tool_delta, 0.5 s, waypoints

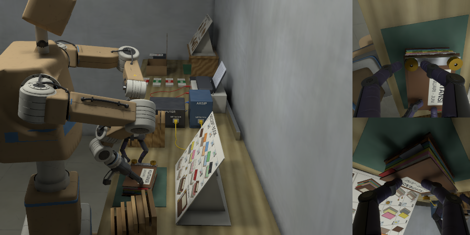R -135 794 1324, 47 76 45, -70 0 72, 33, tips 0 -24 146, 0 25 147. L -157 783 1466, 0 100 0, 100 0 -9, 32, tips 0 25 146, 0 -24 147. Base. Camera 859, 1 37 93, 100 -2 0

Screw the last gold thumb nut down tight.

R504501503500501500504t500497501i500502502 L499501502500500503475t500495500i500509500 B500500500
